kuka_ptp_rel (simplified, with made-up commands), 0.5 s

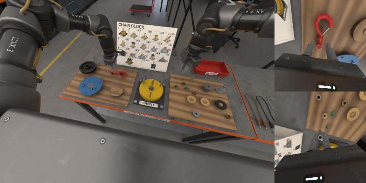R joints 107 17 -119 81 -69 19 35, 601 -189 135, 1 0 -100, -88 -48 -1, 15. L joints 103 27 -126 83 -61 15 -127, 591 280 67, 0 0 -100, -100 7 0, 40. Torso joints 796. Base. Camera 117 13 588, 51 10 -86, 19 -98 0

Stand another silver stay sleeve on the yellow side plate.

R: PTP_REL {A1 2.73, A2 -6.17, A3 5.22, A4 12.11, A5 -0.22, A6 -1.26, A7 18.13}
R: GRIP(6.8)
